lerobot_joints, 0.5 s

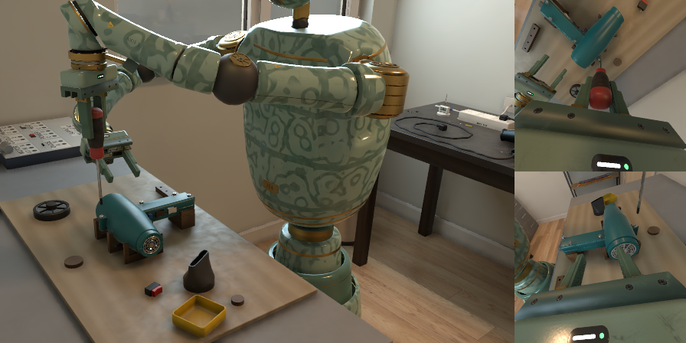R joints 78 62 -88 100 -49 56 -104, 473 -158 120, 0 91 -42, 100 1 1, 56. L joints 104 -13 -62 41 127 -143 -132, 572 -49 272, 0 0 -100, 86 50 1, 29. Torso joints 277. Base. Camera 926 902 586, -58 -72 -37, -79 61 4
{"right_j1.pos": 78.0, "right_j2.pos": 61.7, "right_j3.pos": -88.1, "right_j4.pos": 100.2, "right_j5.pos": -48.7, "right_j6.pos": 55.5, "right_j7.pos": -103.6, "right_grip.pos": 50, "left_j1.pos": 103.9, "left_j2.pos": -12.9, "left_j3.pos": -62.0, "left_j4.pos": 41.1, "left_j5.pos": 127.3, "left_j6.pos": -143.1, "left_j7.pos": -131.9, "left_grip.pos": 26, "t1.pos": 276.8, "forward.pos": 0.0, "left.pos": 0.0, "turn_left.pos": 0.0}

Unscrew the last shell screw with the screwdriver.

{"right_j1.pos": 78.0, "right_j2.pos": 61.8, "right_j3.pos": -88.1, "right_j4.pos": 100.4, "right_j5.pos": -48.7, "right_j6.pos": 55.5, "right_j7.pos": -103.5, "right_grip.pos": 50, "left_j1.pos": 95.6, "left_j2.pos": -16.4, "left_j3.pos": -44.8, "left_j4.pos": 43.7, "left_j5.pos": 119.4, "left_j6.pos": -159.1, "left_j7.pos": -171.6, "left_grip.pos": 1, "t1.pos": 276.0, "forward.pos": 0.0, "left.pos": 0.0, "turn_left.pos": 0.0}
